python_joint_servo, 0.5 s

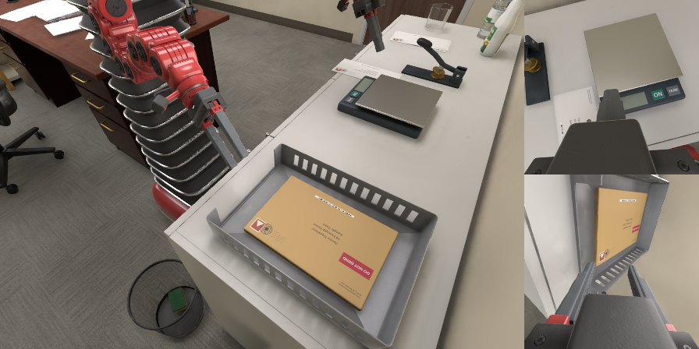R joints 12 -5 1 37 -1 -25 -95, 556 -273 958, 81 -20 -56, 57 0 82, 49. L joints 14 8 28 29 67 -30 1, 624 299 987, 58 -10 -81, -17 -99 0, 0. Torso joints 772. Camera 831 -538 1335, -41 52 -75, 80 60 -2
right.servo_j([0.215, -0.089, 0.019, 0.640, -0.014, -0.437, -1.653])
right.gripper.move(0.049)
left.servo_j([0.240, 0.131, 0.483, 0.503, 1.165, -0.516, 0.023])
left.gripper.move(0.000)
torso.move(0.772)

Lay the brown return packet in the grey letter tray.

finish()
